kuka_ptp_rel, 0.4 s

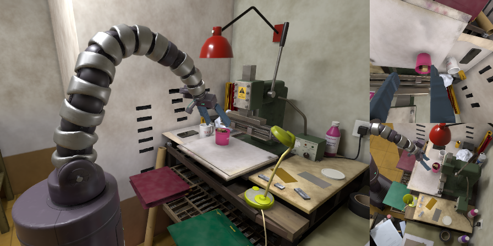R joints -20 8 -9 23 42 11 -41, 596 354 263, 42 37 -83, -68 73 -1, 96. Torso joints 148. Camera 219 -642 594, 23 93 -30, 97 -24 -1

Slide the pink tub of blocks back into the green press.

PTP_REL {A1 0.29, A2 -0.36, A3 0.21, A4 0.07, A5 -0.43, A6 0.45, A7 0.00}
